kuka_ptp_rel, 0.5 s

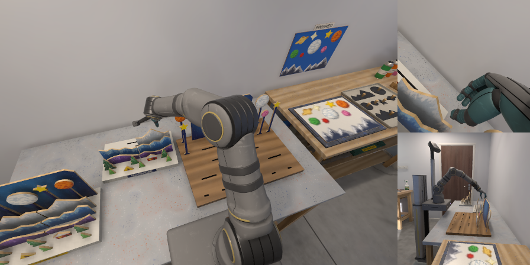R joints 3 33 27 94 -63 28 65, 596 139 194, 7 -2 -100, 100 -2 7, 17, tips 13 25 105, 18 54 105, 3 55 106. Torso joints 591. Base. Head -18 49. Camera 14 135 760, 62 -20 -75, -31 -95 0

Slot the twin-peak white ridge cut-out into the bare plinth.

PTP_REL {A1 27.85, A2 -9.96, A3 13.41, A4 9.96, A5 18.52, A6 -5.18, A7 -27.24}
GRIP(17.9)
